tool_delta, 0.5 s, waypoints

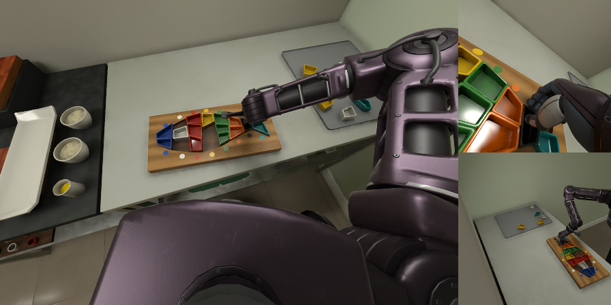R 60 464 348, -1 100 2, 9 -2 100, 14, tips 12 26 104, 20 52 105, 4 52 105, -9 35 50, -19 34 45. Base. Camera 503, 0 91 41, 100 0 0

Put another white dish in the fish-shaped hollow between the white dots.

R491502473500500500501t500500500i500501500m501500501r500499506l501499505
